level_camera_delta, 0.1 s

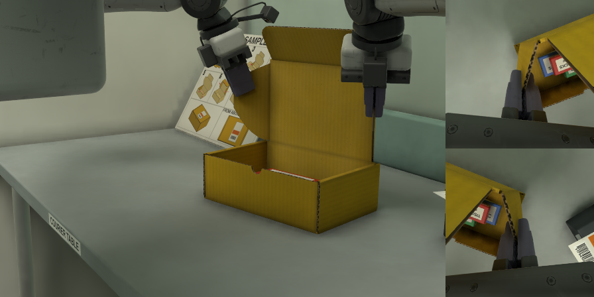R 226 154 956, 10 92 37, 97 -1 -25, 2. L 35 153 1150, 38 92 10, 24 1 -97, 2. Base. Camera 336, 0 23 97, 100 0 0

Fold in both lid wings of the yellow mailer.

R491500502501520500498 L502501491500480500498 B500500500
